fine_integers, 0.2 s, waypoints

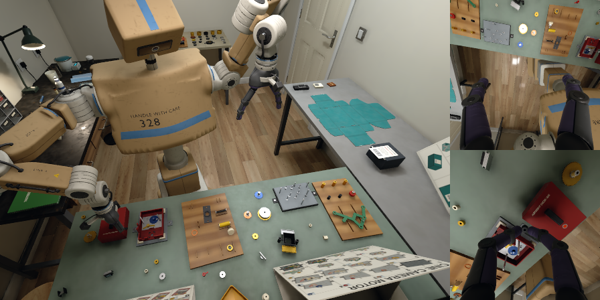R 291 -289 100, -3 -3 -100, -91 -41 4, 9, tips 0 -13 146, 0 12 147. L 298 281 478, 0 0 -100, 0 -100 0, 126, tips 0 75 146, 0 -74 147. Base. Camera 794 -52 888, -65 27 -71, 39 92 -1
29076,-28947,10043,25996,-16816,-170,884,0,-1336,14605,0,1208,14658,29800,28074,47795,-31412,3,45,12610,0,7456,14601,0,-7408,14653,0,0,0

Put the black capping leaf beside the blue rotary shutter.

26830,-22754,9937,22900,-20530,-178,0,0,-1147,14540,0,974,14654,29771,28141,47792,-31428,7,38,12610,0,7457,14601,0,-7408,14653,-2,-24,0
